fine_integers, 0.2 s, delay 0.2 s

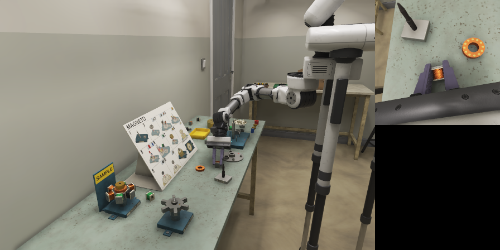R 567 248 26, -11 63 -77, 98 18 0, 21. Base. Camera 274 1236 551, 38 -87 -31, -92 -39 -4
56652,24772,2590,-16336,-19474,-5902,2119,0,0,0

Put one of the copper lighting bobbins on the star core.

56638,25085,4793,-16486,-19587,-6011,0,-5,9,0
